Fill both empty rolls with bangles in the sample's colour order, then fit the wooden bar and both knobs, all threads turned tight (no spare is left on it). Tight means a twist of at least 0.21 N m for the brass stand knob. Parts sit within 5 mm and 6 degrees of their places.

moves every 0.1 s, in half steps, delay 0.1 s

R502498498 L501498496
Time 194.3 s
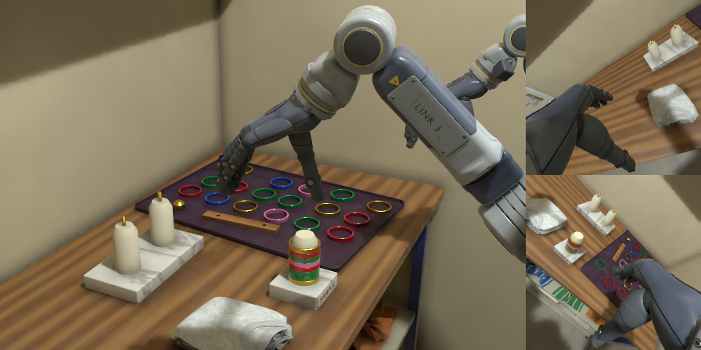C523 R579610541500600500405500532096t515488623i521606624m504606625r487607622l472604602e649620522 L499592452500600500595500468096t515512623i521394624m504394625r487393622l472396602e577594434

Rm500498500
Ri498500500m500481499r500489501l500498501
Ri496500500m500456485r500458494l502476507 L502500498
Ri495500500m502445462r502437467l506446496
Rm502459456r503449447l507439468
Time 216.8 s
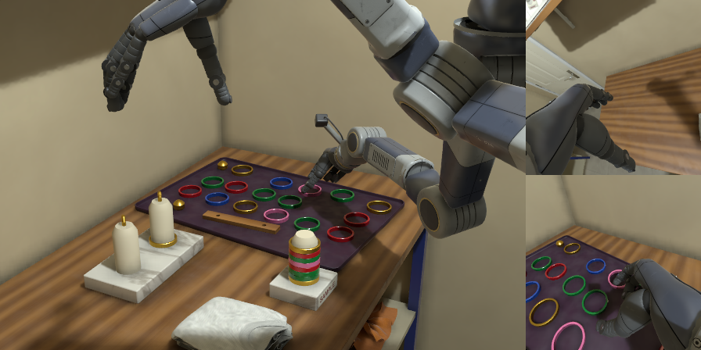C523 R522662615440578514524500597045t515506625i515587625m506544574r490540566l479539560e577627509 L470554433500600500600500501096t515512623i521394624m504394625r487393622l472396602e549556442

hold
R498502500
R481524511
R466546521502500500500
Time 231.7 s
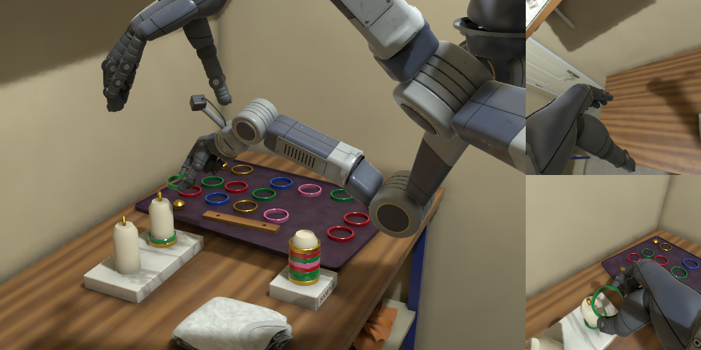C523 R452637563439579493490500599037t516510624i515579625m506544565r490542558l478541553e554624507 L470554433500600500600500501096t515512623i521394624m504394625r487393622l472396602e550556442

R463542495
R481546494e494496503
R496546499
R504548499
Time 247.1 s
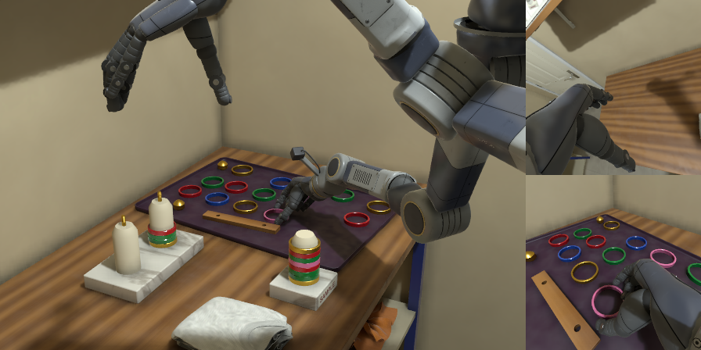C523 R504677602439579499498500600039t516509625i515583626m506544574r490540566l479539560e569628505 L470554433500600500600500501096t515512623i521394624m504394625r487393622l472396602e550556442

Rt499499499
Rt499502499i501494499m500500497r500500497l501500498
hold
Rt499507500i500492499m500500497r500500497l501500497
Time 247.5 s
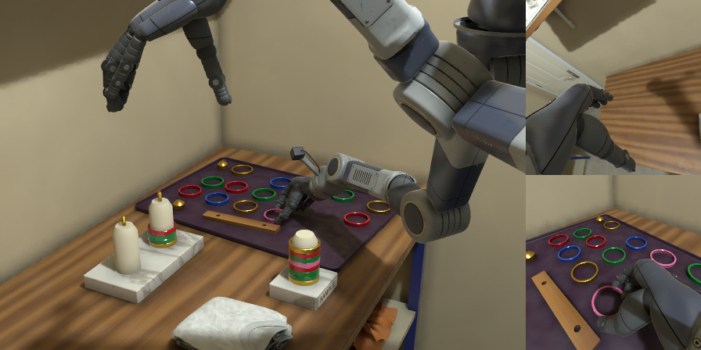C523 R504677602439579499498499600037t516510624i515581626m506544574r490540565l479539559e569628505 L470554433500600500600500501096t515512623i521394624m504394625r487393622l472396602e549556442

Rm500500497r500500497l500500497
hold
Rt499507500m500500497r500500497l500500498
hold
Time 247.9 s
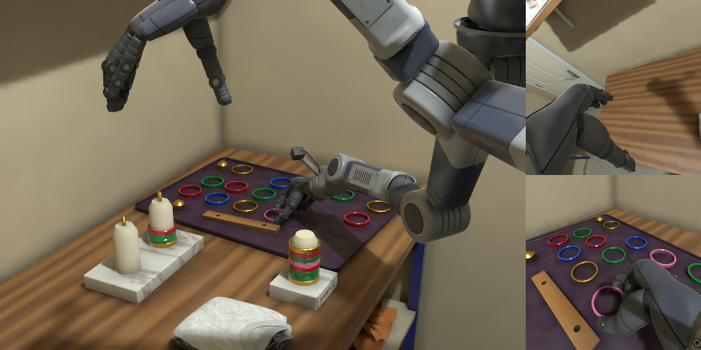C523 R504677602439579499498500600036t516511624i515580625m506544569r490540561l479539555e569628505 L470554433500600500600500501096t515512623i521394624m504394625r487393622l472396602e549556442

R502498498i501493500m500500497r500501498l500501498
R502494498
R502490498
R500486498m500501499r499501499l500501499
R499480496
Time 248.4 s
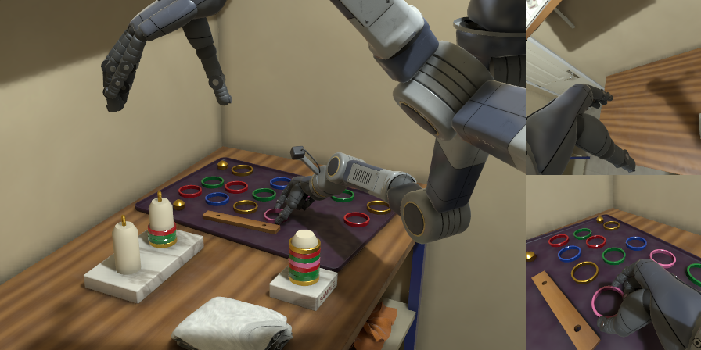C523 R504676602439579499498500600036t515511625i515580625m506544566r491541559l479540553e569628505 L469554433500600500600500501096t515512623i521394624m504394625r487393622l472396602e549556442

R497472490
R487460479t501508499
R475454465500498500500
R461450447500496500500
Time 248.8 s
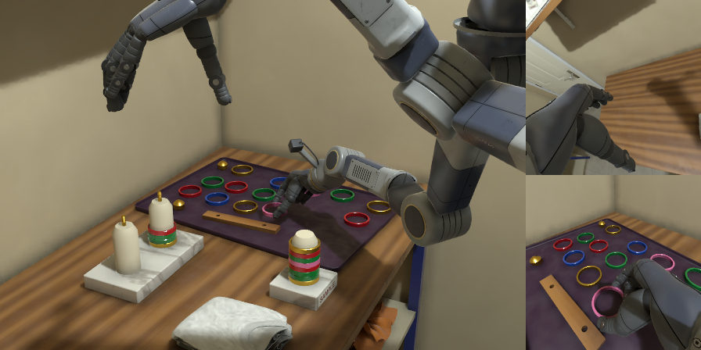C523 R502670600439579500498499600036t515511624i515580626m506545565r490542558l478541553e569629503 L470554433500600500600500501096t515512623i521394624m504394625r487393622l472396602e549556442

R451450434500496500500
R445450431500496500500
R439450435
R436450440500496500500t501507500
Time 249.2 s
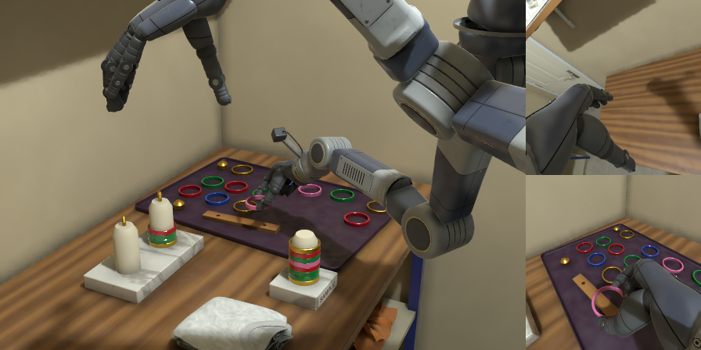C523 R491660587439579498496499600036t516511624i515580626m506545565r490542558l478541553e568631497 L469554433500600500600500501096t515512623i521394624m504394625r487393622l472396602e549556442

R432452442
R429452447500496500500e480492517
R425450451498494502500
R426450455
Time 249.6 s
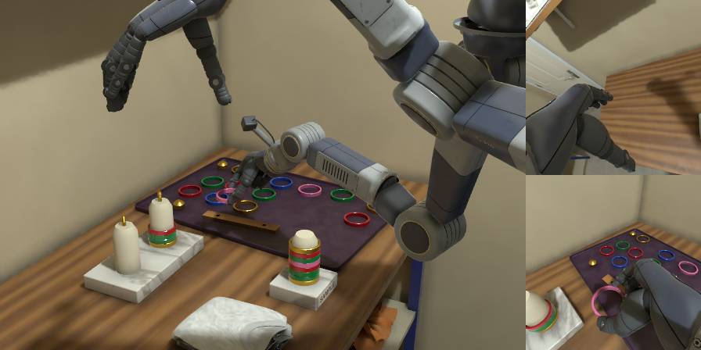C523 R476649574439579497494499600036t516511624i515580626m506545565r490542558l478541553e565630497 L470554433500600500600500501096t515512623i521394624m504394625r487393622l472396602e550556442

R424452455500496500500
R430456461500496500500
R442462469500496500500
R467476482
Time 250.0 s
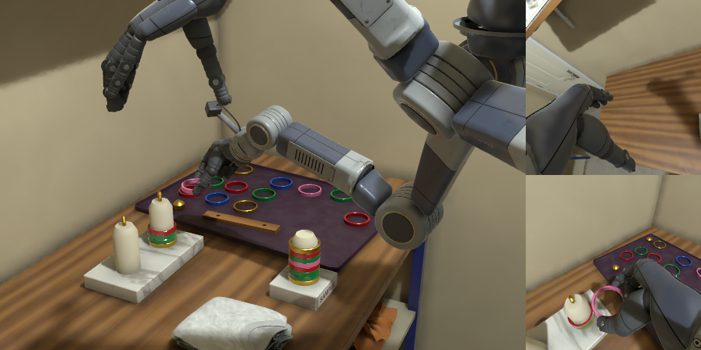C523 R459639565439579494491500600036t516511624i515580626m506545565r490542558l478541553e556627501 L469554433500600500600500501096t515512623i521394624m504394625r487393622l472396602e550556442

hold
hold
hold
R469502494
